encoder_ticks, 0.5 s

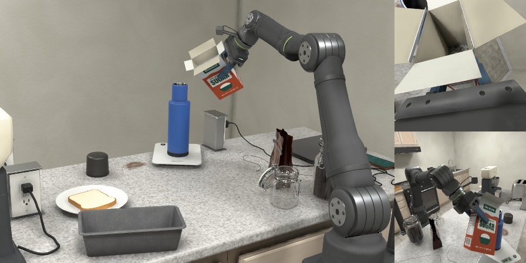R joints 104 39 42 23 68 -94, -84 -752 1228, 23 -59 -78, -29 -80 52, 51. Camera 1027 781 1566, -53 -80 -29, -84 55 4
3232,2490,2523,2314,2818,976,51

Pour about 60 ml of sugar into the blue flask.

3167,2498,2477,2171,2764,893,44
